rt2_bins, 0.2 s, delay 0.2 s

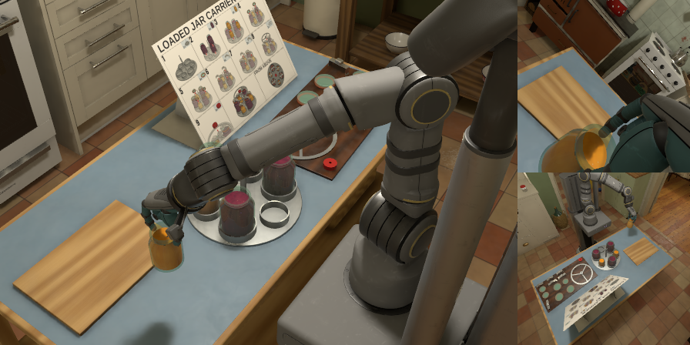R 381 226 1027, 0 0 -100, 100 -2 0, 27, tips 13 12 104, 13 66 105, 5 37 53. Base. Camera -144 688 1816, 42 -59 -69, -81 -58 0

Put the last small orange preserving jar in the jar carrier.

0 128 128 128 128 128 127 217 128 128 128 128 128 128 128 128 128 128 128 128
